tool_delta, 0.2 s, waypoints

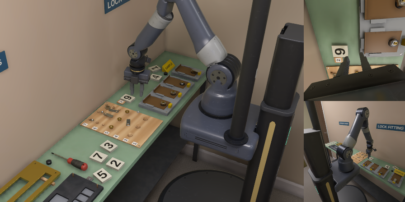R -49 953 1456, -2 100 4, 97 2 -26, 32. Base. Camera 1008, 1 57 82, 100 -2 0

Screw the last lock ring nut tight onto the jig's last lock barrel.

R469453500501501467500 B500500500
